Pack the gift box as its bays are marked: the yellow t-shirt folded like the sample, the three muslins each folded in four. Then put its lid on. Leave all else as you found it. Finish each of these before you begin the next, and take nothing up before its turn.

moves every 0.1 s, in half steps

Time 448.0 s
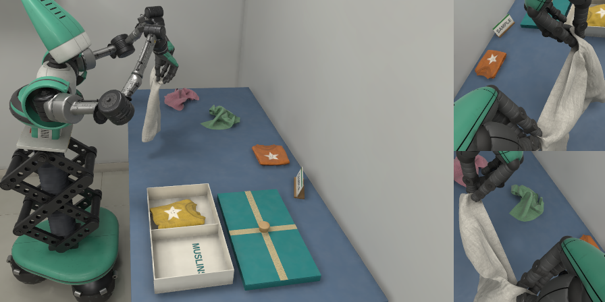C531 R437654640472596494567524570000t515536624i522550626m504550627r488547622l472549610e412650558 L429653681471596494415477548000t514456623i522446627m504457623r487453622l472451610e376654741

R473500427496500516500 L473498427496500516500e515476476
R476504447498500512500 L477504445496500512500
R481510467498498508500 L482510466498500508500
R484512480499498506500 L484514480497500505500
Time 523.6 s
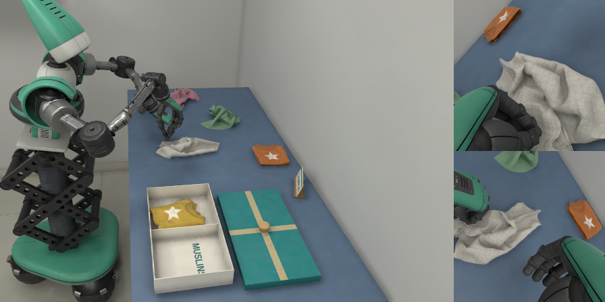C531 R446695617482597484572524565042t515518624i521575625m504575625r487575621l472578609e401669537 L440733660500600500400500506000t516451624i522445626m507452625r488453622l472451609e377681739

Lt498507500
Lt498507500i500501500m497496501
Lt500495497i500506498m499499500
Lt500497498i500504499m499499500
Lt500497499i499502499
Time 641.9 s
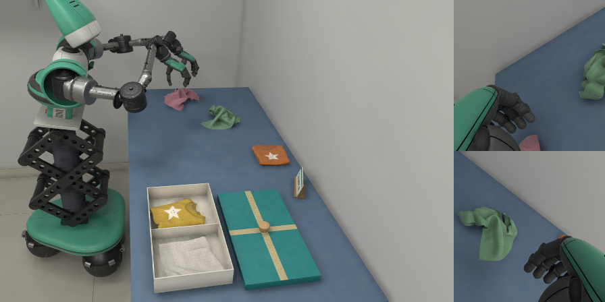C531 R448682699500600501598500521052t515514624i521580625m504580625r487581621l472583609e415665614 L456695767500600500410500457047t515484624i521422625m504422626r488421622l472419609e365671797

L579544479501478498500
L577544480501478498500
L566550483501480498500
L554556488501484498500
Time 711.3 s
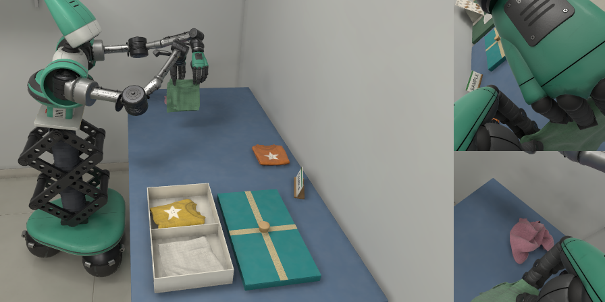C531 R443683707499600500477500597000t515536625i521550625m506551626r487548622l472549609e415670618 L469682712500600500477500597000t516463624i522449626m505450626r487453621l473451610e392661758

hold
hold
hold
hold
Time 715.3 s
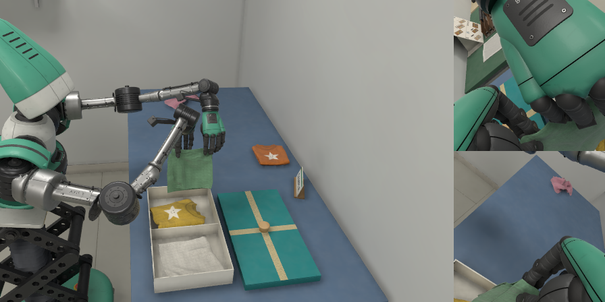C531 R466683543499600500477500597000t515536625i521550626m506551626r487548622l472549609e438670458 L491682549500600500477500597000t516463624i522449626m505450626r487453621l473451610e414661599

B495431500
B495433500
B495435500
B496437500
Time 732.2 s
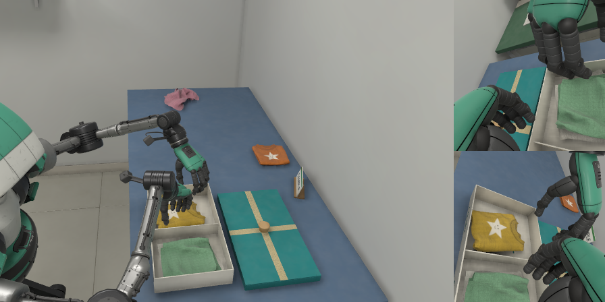C531 R468692476500600500527500596048t515515624i521578625m504578625r487579622l473580610e452672374 L477691511500600500420500561048t515485624i521422625m504422625r488421621l472420609e386675551

R499486488500518500500 L466486513500466500500
R500486487500518500500 L467486512500466500500
R500484487500518500500 L468488510502466501500
R498486487500518500500 L468486510500466500500
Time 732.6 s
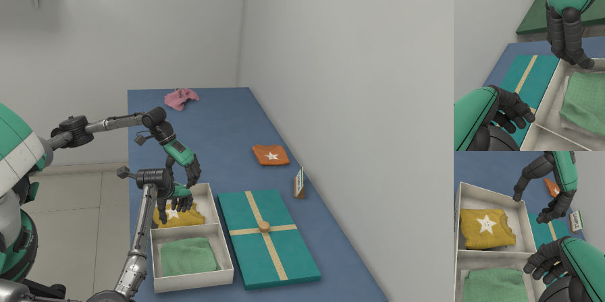C531 R468689474500600500539500592048t515515624i521578625m504578625r487579622l473580610e452670372 L471689514500600500408500540048t515485624i521422625m504422625r488421621l472420609e377672554

R498486487500518500500 L467486512500466500500
R499486486500518500500 L467486512499468502500
R500484487500518500500 L468486510499468502500
R500484487500518500500 L468486510500466500500
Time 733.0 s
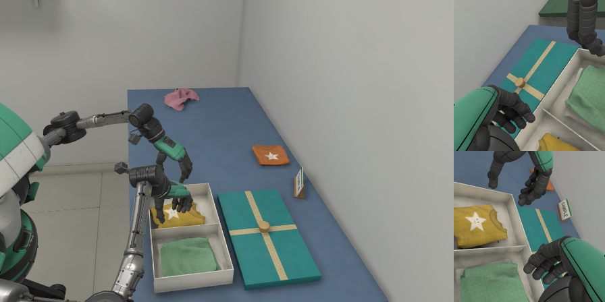C531 R468687471500600501550499586048t515515624i521578625m504578625r487579622l473580610e452669370 L464686516500600500402500518048t515485624i521422625m504422625r488421621l472420609e370670556

R498486487500518500500 L467488512502466501500
R498486487500520500500 L467488512502466501500
R499486488500520500500 L467486512500466500500
R500486487499518502500 L467486512500466500500
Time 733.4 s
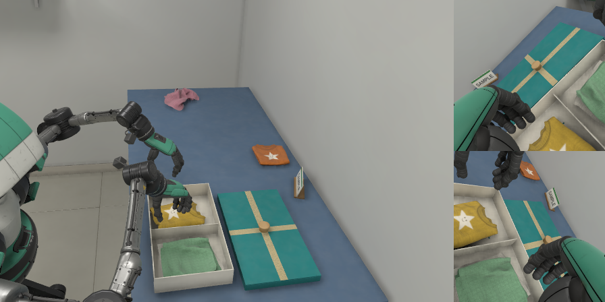C531 R468684469500600501560499580048t515515624i521578625m504578625r487579622l473580610e452667369 L458684518500600500400500496048t515485624i521422625m504422625r488421621l472420609e365667557

R500486487500516500500 L469486511499468502500
R500490491500510500500 L481492506499480502500
hold
L500500500
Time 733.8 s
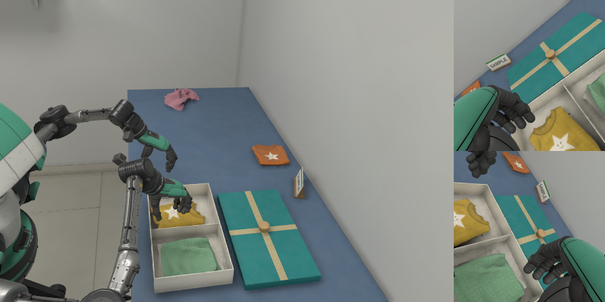C531 R468682467500600501568499574048t515515624i521578625m504578625r487579622l473580610e452665369 L453682520500600500402500478048t515485624i521422625m504422625r488421621l472420609e362666557

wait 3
R498500499
hold
R498502499
hold
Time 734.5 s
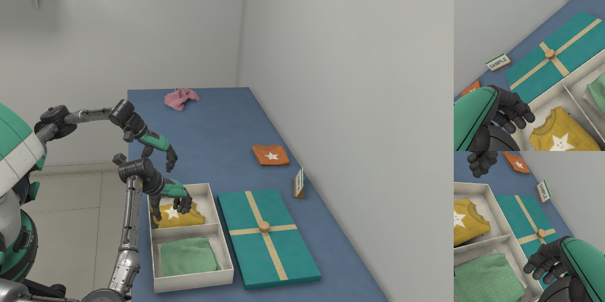C531 R467682467500600501567500574048t515515624i521578625m504578625r487579622l473580610e452666369 L453682520500600500402500479048t515485624i521422625m504422625r488421621l472420609e363666557

hold
hold
B500501500
B500504500
B501508500
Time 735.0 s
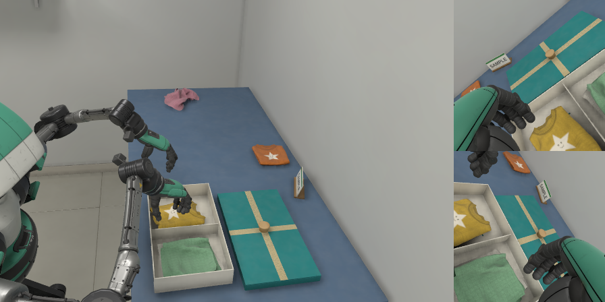C531 R467682467500600501567499574048t515515624i521578625m504578625r487579622l473580610e452666369 L453682520500600500402500479048t515485624i521422625m504422625r488421621l472420609e363666558

B501512500
B501517500
B501521500
B502526500
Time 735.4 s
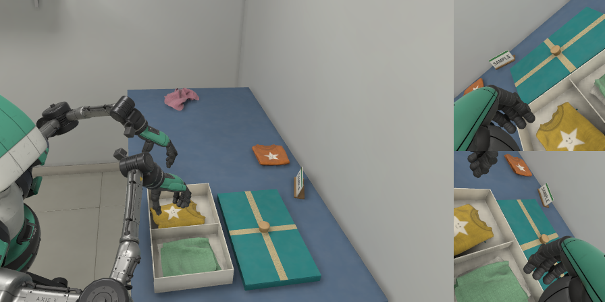C531 R466682473500600501567500574048t515515624i521578625m504578625r487579622l473580610e451666375 L452682526500600500402500479048t515485624i521422625m504422625r488421621l472420609e362666564

B503529500
B503534500
B503537500
B503541500
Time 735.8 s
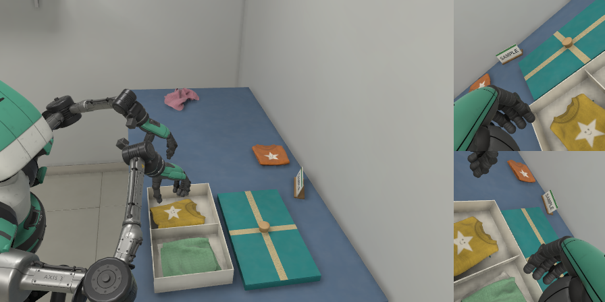C531 R465682488500600501567500574048t515515624i521578625m504578625r487579622l473580610e450666389 L451682542500600500402500479048t515485624i521422625m504422625r488421621l472420609e360666577

B503544500
B503548500
B503551500
B504555500
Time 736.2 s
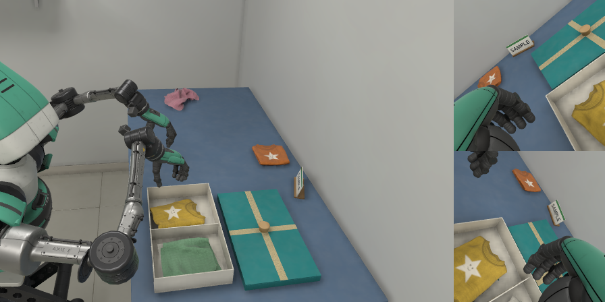C531 R462682508500600501567500574048t515515624i521578625m504578625r487579622l473580610e447666407 L448682561500600500402500479048t515485624i521422625m504422625r488421621l472420609e357666596

B504557501
B505560500
B505562500
B505564500
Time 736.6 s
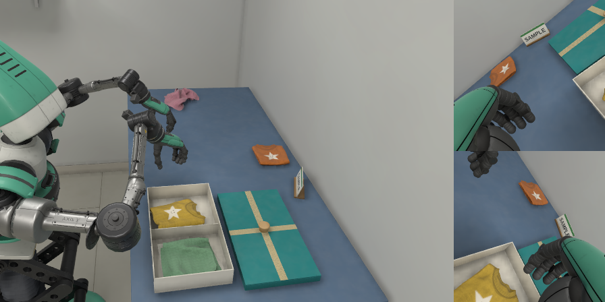C531 R459682532500600501567500574048t515515624i521578625m504578625r487579622l473580610e444666431 L445682586500600500402500478048t515485624i521422625m504422625r488421621l472420609e354666620

B504566501
B505567500
B505569500
B505570500
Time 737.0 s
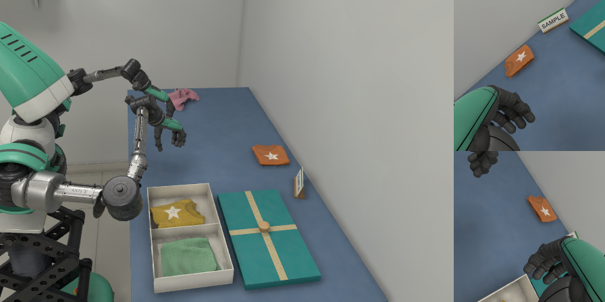C531 R455682560500600501567500574048t515515624i521578625m504578625r487579622l473580610e440666458 L441682613500600500402500478048t515485624i521422625m504422625r488421621l472420609e351666647

B505571500
B506572500
B506572500
B505572500
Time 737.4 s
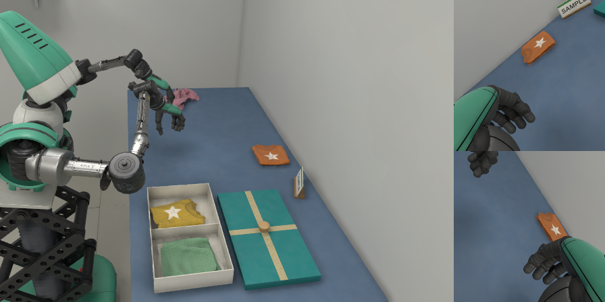C531 R451682589500600501567500574048t515515624i521578625m504578625r487579622l473580610e436666487 L437682642500600500402500478048t515485624i521422625m504422625r488421621l472420609e347666676

B505571500
B505571501
B505570500
B505569500
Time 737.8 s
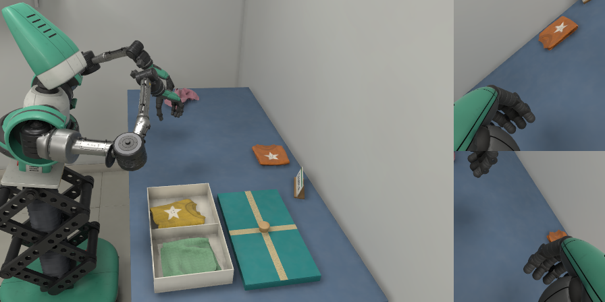C531 R447682617500600501567500574048t515515624i521578625m504578625r487579622l473580610e433666516 L433682671500600500402500478048t515485624i521422625m504422625r488421621l472420609e342666704

B505568500
B505566501
B505564500
B505562500
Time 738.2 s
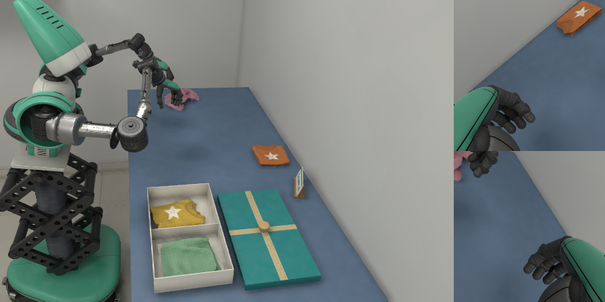C531 R444682641500600500567500574048t515515624i521578625m504578625r487579622l473580610e429666543 L430682694500600499402500478048t515485624i521422625m504422625r488421621l472420609e339666731

B504560500
B504557500
B504554500
B504552500
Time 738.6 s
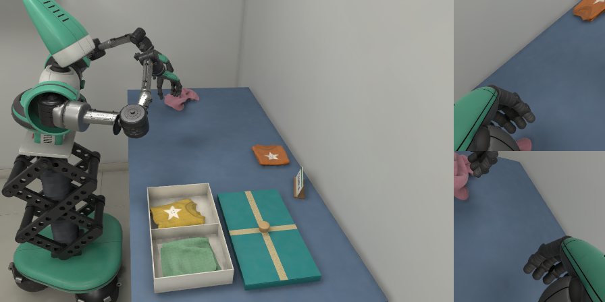C531 R440682667500600500567500574048t515515624i521578625m504578625r487579622l473580610e426666566 L426682720500600499402500478048t515485624i521422625m504422625r488421621l472420609e336666754

B503549500
B503545500
B503541500
B503537500
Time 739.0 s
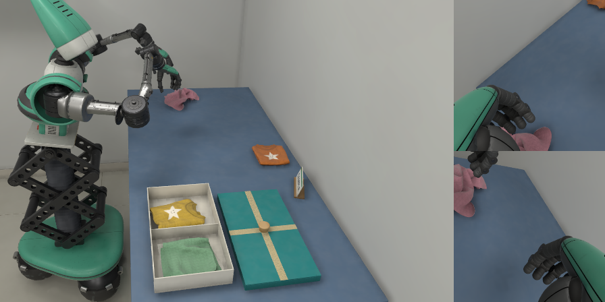C531 R438682685500600500567500574048t515515624i521578625m504578625r487579622l473580610e423666584 L423682738500600499402500478048t515485624i521422625m504422625r488421621l472420609e333666773

B503534500
B502530500
B502526500
B502521500
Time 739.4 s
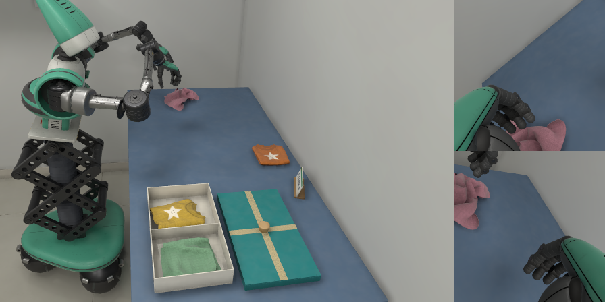C531 R436682696500600500567500574048t515515624i521578625m504578625r487579622l473580610e421666597 L422682750500600499402500478048t515485624i521422625m504422625r488421621l472420609e331666785

B502517501
B501513500
B500508500
B500504500
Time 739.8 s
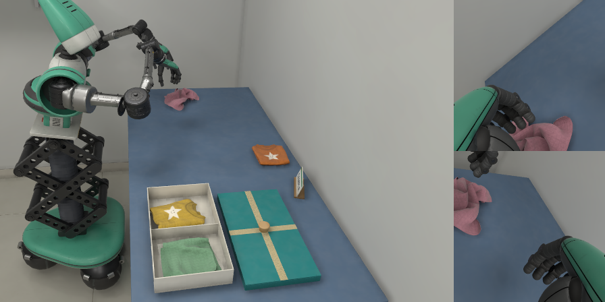C531 R436683701500600500567500574048t515515624i521578625m504578625r487579622l473580610e421666602 L421682754500600499402500478048t515485624i521422625m504422625r488421621l472420609e331666791

R499498497
hold
hold
hold
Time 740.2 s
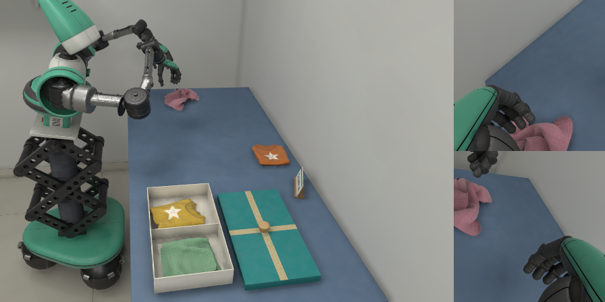C531 R436682701500600501567500574048t515515624i521578625m504578625r487579622l473580610e421666603 L421682754500600500402500478048t515485624i521422625m504422625r488421621l472420609e330666791

hold
hold
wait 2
B500505500
B499516501
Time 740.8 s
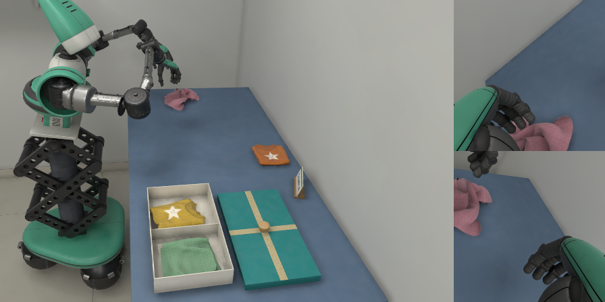C531 R436682701500600501567499574048t515515624i521578625m504578625r487579622l473580610e421666603 L421682754500600500402500478048t515485624i521422625m504422625r488421621l472420609e330666792

B499529502
B498540503
B498548503
B497551503
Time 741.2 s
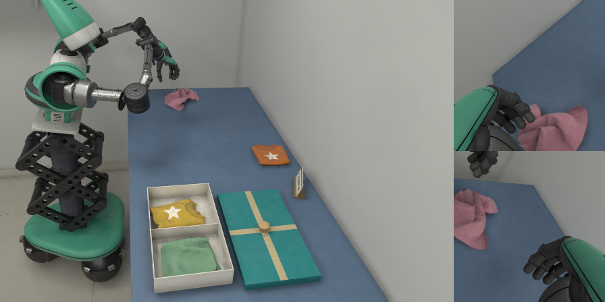C531 R432682716500600501566500575048t515515624i521578625m504578625r487579622l473580610e417666618 L417682769500600500403500477048t515485624i521422625m504422625r488421621l472420609e326666806

B498549503
B498542503
B499533502
B499521501
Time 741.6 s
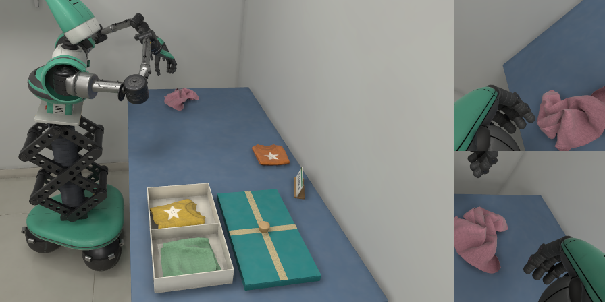C531 R426682735500600500566500575048t515515624i521578625m504578625r487579622l473580610e413666636 L411682788500600499403500477048t515485624i521422625m504422625r488421621l472420609e320666823

hold
hold
hold
hold
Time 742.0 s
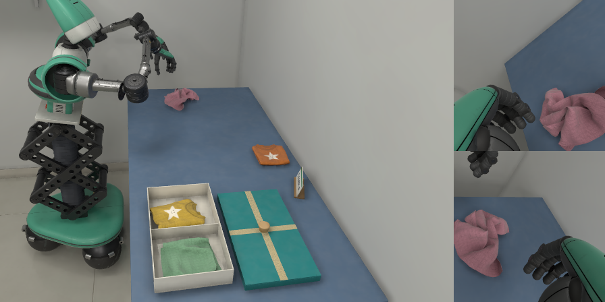C531 R426682736500600501566500575048t515515624i521578625m504578625r487579622l473580610e413666638 L411682789500600500403500477048t515485624i521422625m504422625r488421621l472420609e319666825

hold
hold
hold
hold
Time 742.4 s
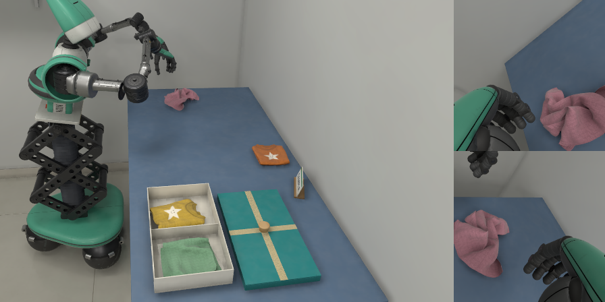C531 R426682737500600500566500575048t515515624i521578625m504578625r487579622l473580610e413666638 L411682790500600499403500477048t515485624i521422625m504422625r488421621l472420609e320666825

hold
hold
R511524513500490500500 L503524506500502500500
R524548527500482500500 L508548511500506500500
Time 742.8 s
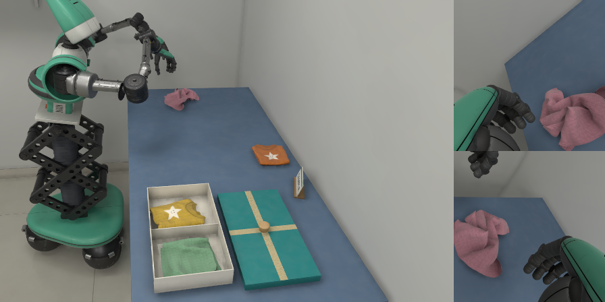C531 R426682736500600501566499576048t515515624i521578625m504578625r487579622l473580610e413666638 L411682789500600500403500477048t515485624i521422625m504422625r488421621l472420609e319666825

R532564533499476502500 L510564515500506500500
R534560534498476499500 L512562516501506498500
R533560531498476499500 L509562516501506498500
R531560530500478500500 L509560514501508498500
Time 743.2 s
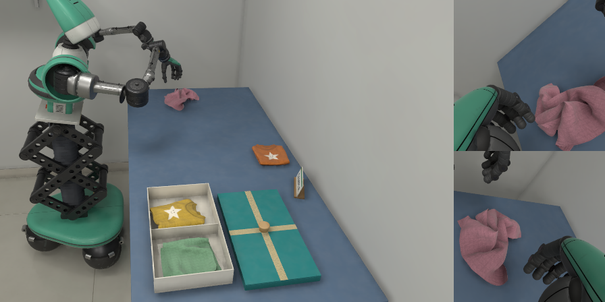C531 R432695743500600499552501585048t515515624i521578625m504578625r487579622l473580610e412673642 L413695792500600500402500481048t515485624i521422625m504422625r488421621l472419609e315667825

R531562532500478500500 L510560515501508498500
R531562532500476500500 L510562515500506500500
R529562531501476498500 L512566516500506500500
R526566527501476498500 L512570516500508500500
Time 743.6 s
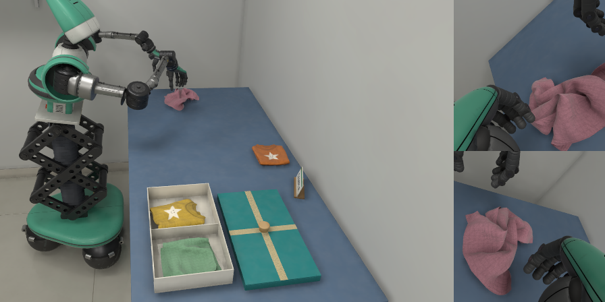C531 R439709750499600499535501593048t515515624i521578625m504578625r487579622l473580610e412678648 L416709796500600500401500487048t515485624i521422625m504422625r488421621l472419609e313668825

R524568527501476498500 L512570516501508498500
R526566527500476500500 L512572516501508498500
R526566527500476500500e489516542 L511572517500508500500
R523562526501476498500e489514542 L510568515498508499500
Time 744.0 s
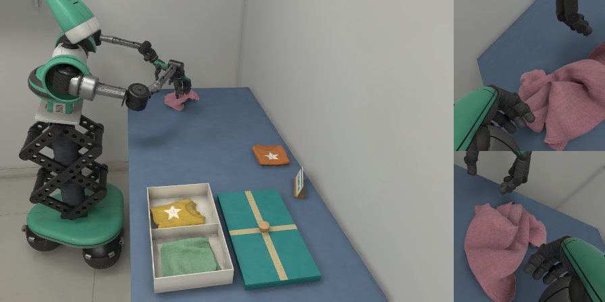C531 R444721755499600499521501598048t515515624i521578625m504578625r487579622l473580610e410683656 L418722798500600500400500492048t515485624i521422625m504422625r488421621l472419609e314671825

R514540516 L506542510
R506516506501494498500 L503516504
hold
hold
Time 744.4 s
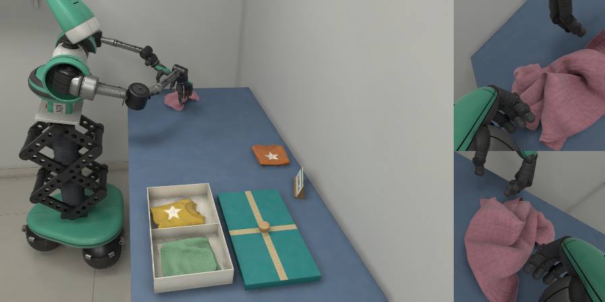C531 R447728758500600499512501599048t515515624i521578625m504578625r487579622l473580610e408684659 L420729800501600500400501494048t515485624i521422625m504422625r488421621l472419609e314672825

hold
hold
R499516497
R498532495
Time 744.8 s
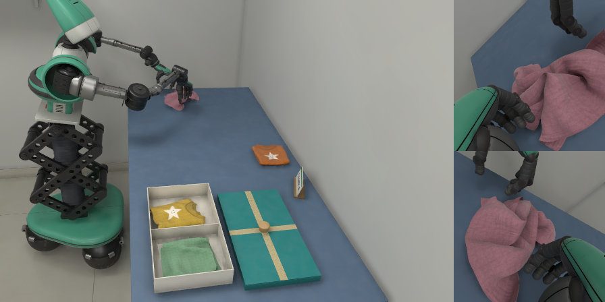C531 R447730758500600499512501599048t515515624i521578625m504578625r487579622l473580610e408685659 L419729800501600500400501494048t515485624i521422625m504422625r488421621l472419609e314672825

R498542492499500502500
R498542492
R497542494
R497542494
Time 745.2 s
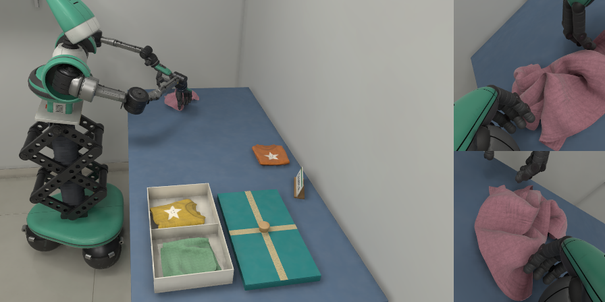C531 R446738756500600499512501599048t515515624i521578625m504578625r487579622l473580610e407689658 L419729800501600500400501494048t515485624i521422625m504422625r488421621l472419609e314672825

R498526495
hold
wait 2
R500500500
R500502500
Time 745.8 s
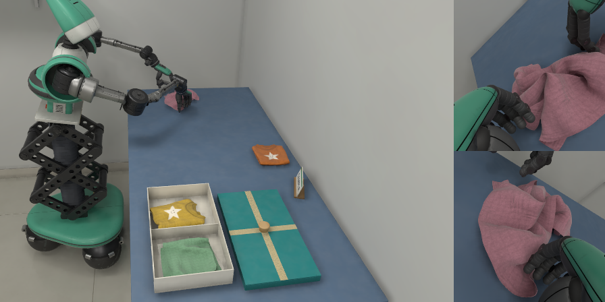C531 R446741756500600499512501599048t515515624i521578625m504578625r487579622l473580610e407691658 L419729800501600500400501494048t515485624i521422625m504422625r488421621l472419609e314672825

R500506500
R500506500
R500506500
R498506499
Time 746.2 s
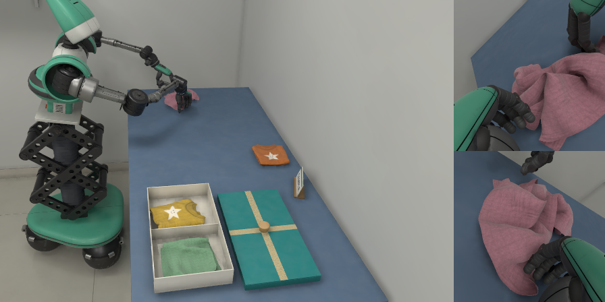C531 R446742756500600499512501599048t515515624i521578625m504578625r487579622l473580610e406691658 L419729800501600500400501494048t515485624i521422625m504422625r488421621l472419609e314672825

R498508499
hold
hold
R501508498499500502500
hold
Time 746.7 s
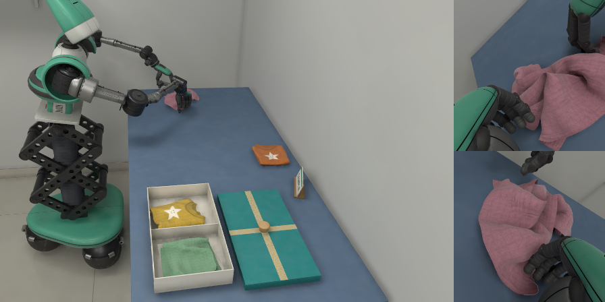C531 R446742756500600500512500599047t515515624i521578625m504577625r487579622l473580610e406691658 L419729800501600500400501494048t515485624i521422625m504422625r488421621l472419609e314672825

Rm500502501
hold
hold
R499508497500500500500
Ri500501500
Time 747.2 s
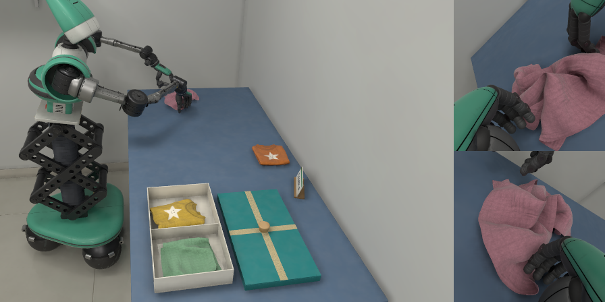C531 R446742756500600501512499599047t515516624i521578625m504578625r487579622l473580610e406692658 L419729800501600500400501494048t515485624i521422625m504422625r488421621l472419609e314672825

hold
hold
Rm499502501
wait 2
Rt500505500i500495500m500496500r500495500l500497500
Rm500495500
Ri500495500r500494500
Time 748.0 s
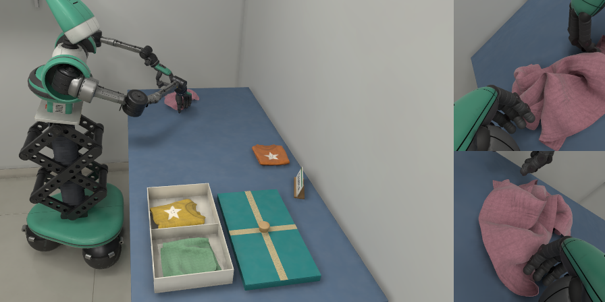C531 R446742756500600500512500599044t515517624i521575625m504575625r487576622l473578610e406692657 L419729800501600500400501494048t515485624i521422625m504422625r488421621l472419609e314672825

Rt500505500i500495500m500495500r500494500l500497500
Ri500495500m500496500r500494500
R500506500t500505500i500495500m500496500r500494500
Rt500505500i500495500m500496500r500494500l500497500
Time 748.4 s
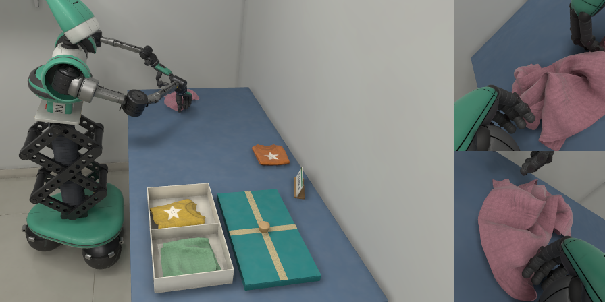C531 R446742756500600500512500599036t515519625i521570625m504570625r487569622l473575610e406692658 L419729800501600500400501494048t515485624i521422625m504422625r488421621l472419609e314672825

R500508500t500505500i500495500m500496500r500494500
Rt500506500i500495500m500496500r500494500l500497500
Rt500506500i500495500m500496500r500494500l500497500
Rt500507500i500495500m500496501r500494500l500496500
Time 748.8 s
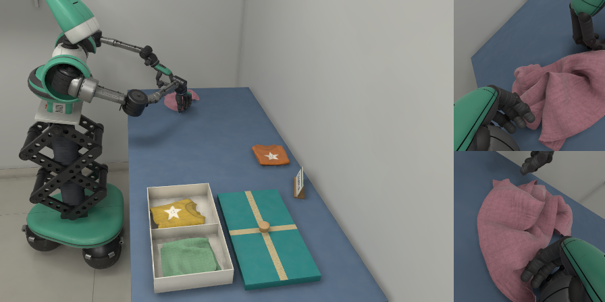C531 R446742756500600500512500599029t515521625i521565625m504566625r487562622l473572610e406692658 L419729800501600500400501494048t515485624i521422625m504422625r488421621l472419609e314672825

Rt500507499i500495500m500496500r500494499l500496500
R500506500t500508499i500495500m500495500r500494499l500495500
Rt500508499i500494500m500495500r500494500l500494500
Ri500494500m500495500r500495500l500494499
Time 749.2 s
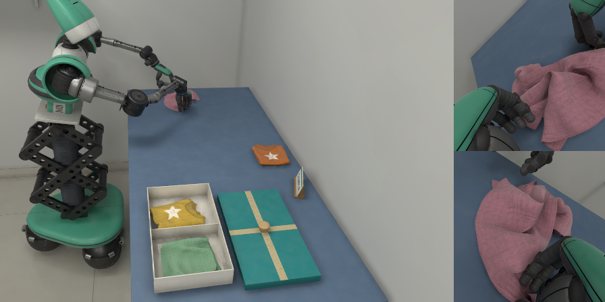C531 R446742756500600500512500599015t515529624i521559626m504559625r487554622l472566610e406692658 L419729800501600500400501494048t515485624i521422625m504422625r488421621l472419609e314672825

R499508497t500504500i500494500m500495500r500495500l500494499
Rt500504500i500494500m500495500r500495500l500494500
Rt500504500i500494499m500495500r500496500
Rt500505500i500493499m500495500l500495500 L500500500
